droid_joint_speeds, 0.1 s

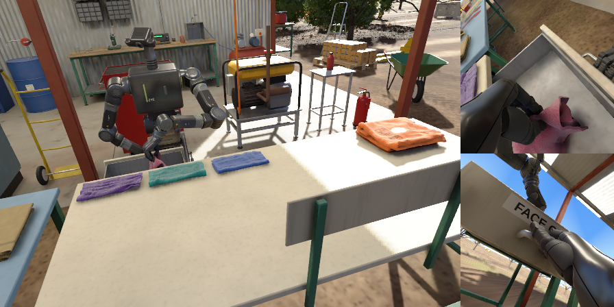R joints -9 27 -76 80 -114 -95 134, 210 -119 640, 92 3 -39, 39 -8 92, 0, tips 64 96 80, 23 81 105, 5 84 111, -14 83 106, -24 37 55. L joints 60 16 -71 102 66 -71 -15, 373 -81 792, 0 7 -100, 1 100 7, 0, tips 14 -36 123, 22 -49 125, 4 -50 127, -13 -47 122, -28 -49 109. Torso joints 240. Base. Camera 1762 17 1516, -85 20 -48, 26 96 -6

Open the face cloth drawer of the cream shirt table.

[0.00, 0.00, 0.00, 0.00, 0.00, 0.00, 0.00, 1.00, 0.000, 0.000, 0.000, 0.000, 0.008, 0.010, 0.000, 0.000, 0.000, 0.000, 0.000, 0.000, 0.000, 0.000, 0.000, 0.01, -0.21, -0.06, -0.21, -0.06, 0.00, 0.03, 1.00, 0.000, 0.000, 0.000, 0.000, 0.000, 0.000, 0.000, 0.000, 0.000, 0.000, 0.000, 0.000, 0.000, 0.000, 0.000, 0.000, 0.000, 0.000, 0.00]
